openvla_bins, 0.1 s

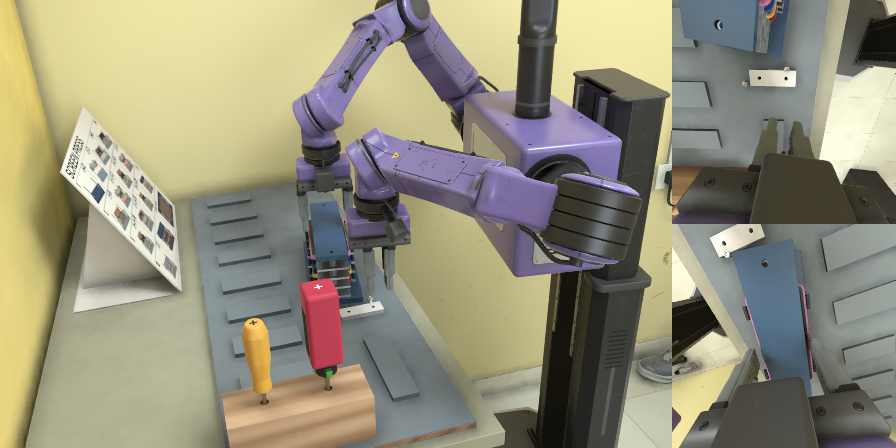R -17 -6 1225, 6 89 45, -99 10 -5, 70. L 70 90 1061, 6 89 45, 99 -9 5, 19. Base. Camera 662, -6 -89 -45

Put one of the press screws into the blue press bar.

121 119 138 128 128 128 189 127 128 135 128 128 128 51 128 128 128
